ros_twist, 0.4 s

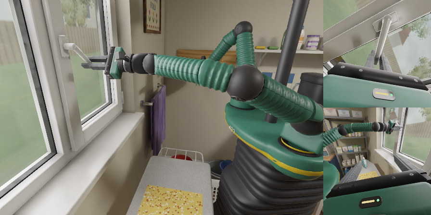R 333 -296 1386, 60 80 -9, 79 -57 22, 110. L 823 -37 1507, 96 -29 -2, -17 -59 79, 17. Camera 606 692 1602, -9 -93 -37, -100 10 1

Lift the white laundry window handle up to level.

right_twist: {linear: {x: 0.000, y: -0.002, z: -0.001}, angular: {x: 0.00, y: 0.00, z: 0.00}}
right_gripper: {position: 0.110}
left_twist: {linear: {x: -0.007, y: -0.026, z: 0.068}, angular: {x: -0.71, y: 0.21, z: 0.00}}
left_gripper: {position: 0.000}
